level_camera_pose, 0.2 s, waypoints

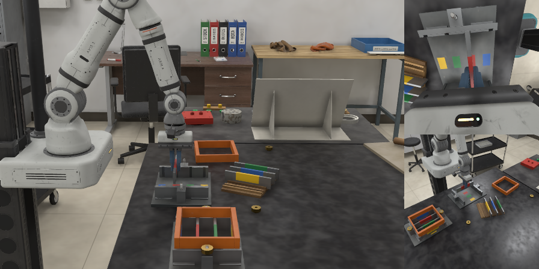R -85 635 1620, 0 100 0, -100 0 1, 8. Base. Camera 719, 0 31 95, 100 -1 0
R479659655500600500400500501008 B500500500

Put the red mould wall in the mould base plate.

R479660655500600500400500501000
